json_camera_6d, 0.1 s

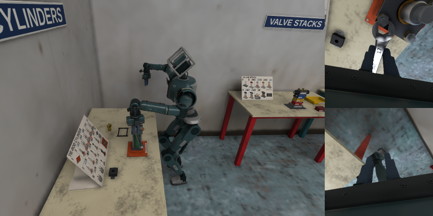R -177 -262 2015, -6 87 49, 39 -43 82, 25. L -179 161 1226, -5 87 49, 92 -15 36, 19. Base. Camera 967, 5 -87 -48
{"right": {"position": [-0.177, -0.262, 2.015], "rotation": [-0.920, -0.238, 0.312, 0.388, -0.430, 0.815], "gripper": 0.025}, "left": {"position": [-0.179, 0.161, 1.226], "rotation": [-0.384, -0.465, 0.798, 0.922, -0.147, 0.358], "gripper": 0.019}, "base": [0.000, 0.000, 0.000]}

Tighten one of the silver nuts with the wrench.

{"right": {"position": [-0.177, -0.263, 2.016], "rotation": [-0.920, -0.238, 0.312, 0.388, -0.430, 0.816], "gripper": 0.025}, "left": {"position": [-0.183, 0.157, 1.232], "rotation": [-0.384, -0.465, 0.798, 0.922, -0.147, 0.358], "gripper": 0.000}, "base": [0.000, 0.000, 0.000]}
